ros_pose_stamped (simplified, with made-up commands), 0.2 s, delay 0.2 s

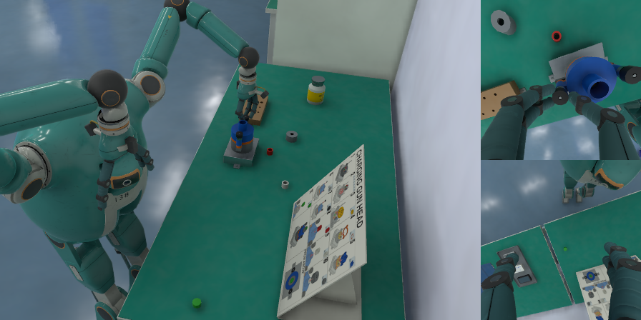R 322 -187 395, 0 0 -100, 0 100 0, 126, tips 0 -75 146, 12 74 147, -12 74 147. L 264 514 139, 0 0 -100, -11 -99 0, 19, tips 0 20 145, 12 -17 146, -12 -16 147. Base. Camera 867 -711 1067, -35 69 -64, 88 47 3
right_pose: {position: {x: 0.3221, y: -0.1870, z: 0.3950}, orientation: {x: 0.000, y: 1.000, z: 0.000, w: 0.002}}
right_gripper: {position: 0.1261}
right_thumb: {thumb_x: 0.0000, thumb_y: -0.0749, thumb_z: 0.1456}
right_index: {index_x: 0.0115, index_y: 0.0736, index_z: 0.1467}
right_middle: {middle_x: -0.0115, middle_y: 0.0736, middle_z: 0.1467}
left_pose: {position: {x: 0.2640, y: 0.5141, z: 0.1392}, orientation: {x: -0.999, y: 0.054, z: 0.001, w: 0.001}}
left_gripper: {position: 0.0191}
left_thumb: {thumb_x: 0.0000, thumb_y: 0.0196, thumb_z: 0.1454}
left_index: {index_x: 0.0115, index_y: -0.0166, index_z: 0.1463}
left_middle: {middle_x: -0.0115, middle_y: -0.0165, middle_z: 0.1470}
base: {forward: 0.0000, left: 0.0000, turn_left: 0.000}

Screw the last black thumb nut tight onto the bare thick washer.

right_pose: {position: {x: 0.3220, y: -0.1871, z: 0.3951}, orientation: {x: 0.000, y: 1.000, z: 0.000, w: 0.002}}
left_pose: {position: {x: 0.2633, y: 0.5139, z: 0.1393}, orientation: {x: -0.993, y: 0.117, z: 0.001, w: 0.001}}
left_gripper: {position: 0.0077}
left_thumb: {thumb_x: 0.0000, thumb_y: 0.0091, thumb_z: 0.1412}
left_index: {index_x: 0.0115, index_y: -0.0074, index_z: 0.1436}
left_middle: {middle_x: -0.0115, middle_y: -0.0060, middle_z: 0.1438}
